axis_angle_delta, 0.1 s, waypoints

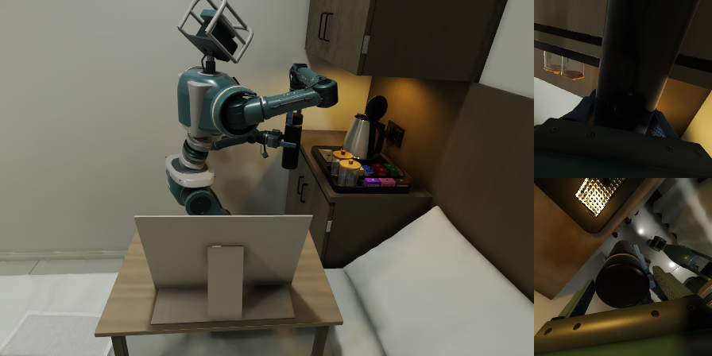R 407 -51 1072, 0 0 -100, -81 -59 0, 100. L 418 -62 960, 74 -67 -1, 67 74 0, 77. Base. Camera -414 -1256 1494, 45 77 -45, 88 -47 7

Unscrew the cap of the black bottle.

right position: -0.1 0.0 -0.3; rotation: 0.63 -0.30 0.71 0.5
left position: -0.1 0.0 0.2; rotation: -0.14 -0.16 0.98 0.5; gripper: 6.8
base: 0.0 0.0 0.0
